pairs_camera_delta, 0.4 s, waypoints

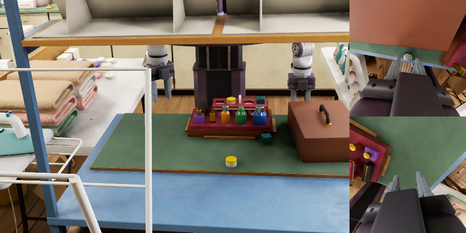R -48 -71 1633, 6 91 40, -87 25 -43, 45. L 474 -42 1738, 6 91 40, -99 0 15, 38. Base. Camera 750, -6 -91 -40

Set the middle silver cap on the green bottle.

R: position x=+0 y=+0 z=-1 rotation rx=+0.0 ry=+0.0 rz=+0.1 | L: position x=+2 y=+29 z=+13 | base forward=+0 left=+0 turn_left=+0.0
